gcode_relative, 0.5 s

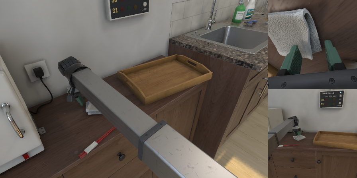R 1120 25 37, -12 -19 -97, 53 82 -22, 49. Camera 487 239 530, 65 -50 -57, -63 -78 -3

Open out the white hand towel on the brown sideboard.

G91 G1 X-2.9 Y-3.9 Z-7.9 A-0.1 B0.1 C0.0 S42.0
